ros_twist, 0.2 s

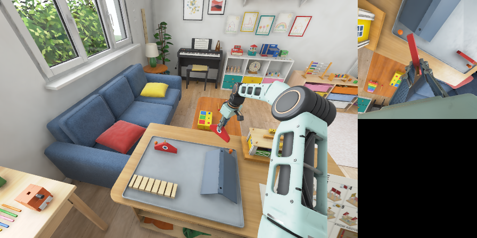R 702 44 215, 14 15 -98, -72 69 1, 17. Base. Camera 3 154 810, 75 17 -63, 22 -98 0

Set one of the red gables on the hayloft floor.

twist: {linear: {x: 0.036, y: -0.197, z: 0.046}, angular: {x: 0.01, y: 0.00, z: -0.71}}
gripper: {position: 0.009}
cmd_vel: {linear: {x: 0.000, y: 0.000}, angular: {z: 0.00}}
